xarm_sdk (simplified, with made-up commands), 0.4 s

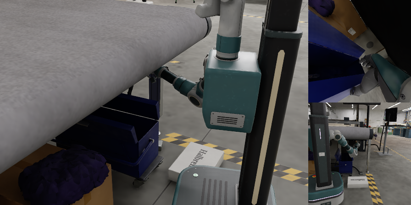R 563 -462 412, 41 3 -91, 72 60 35, 86, tips 13 -5 124, 21 96 125, 4 96 125, -13 97 122, -27 96 107. Camera 68 1055 1170, 18 -87 -45, -98 -21 1
arm.set_servo_cartesian([562.9, -462.0, 412.2, 159.2, 13.0, 125.0])
arm.set_gripper_position(761)
arm.move_thumb(12.7, -4.7, 124.0)
arm.move_index(21.0, 96.2, 125.4)
arm.move_middle(3.8, 96.1, 124.7)
arm.move_ring(-12.7, 96.8, 121.5)
arm.move_little(-27.5, 95.8, 106.6)

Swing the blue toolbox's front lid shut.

arm.set_servo_cartesian([573.1, -407.7, 384.6, 160.9, 9.7, 131.2])
arm.set_gripper_position(710)
arm.move_thumb(19.0, 0.8, 125.3)
arm.move_index(21.0, 96.4, 125.3)
arm.move_middle(3.9, 96.3, 124.7)
arm.move_ring(-12.6, 97.0, 121.5)
arm.move_little(-27.4, 96.8, 106.4)
